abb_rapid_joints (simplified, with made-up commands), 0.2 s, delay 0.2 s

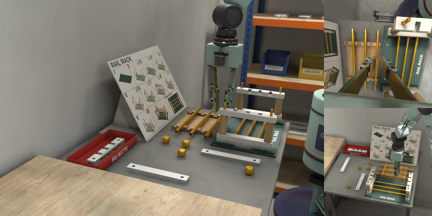R joints 28 28 122 1 31 -45, 575 -287 877, 0 1 -100, -27 96 1, 26. Torso joints 14. Base. Camera 1700 452 1316, -69 -65 -32, -69 72 3
MoveAbsJ [28.1,27.6,121.8,1.3,30.9,-45.2], v10, fine, tool0;
g_MoveTo 26.0;
Set_torso [14.2];
Set_base [0.0,0.0,0.0];

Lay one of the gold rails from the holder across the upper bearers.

MoveAbsJ [28.6,29.3,122.8,0.1,27.9,-49.6], v40, fine, tool0;
Set_base [-0.1,0.2,0.0];
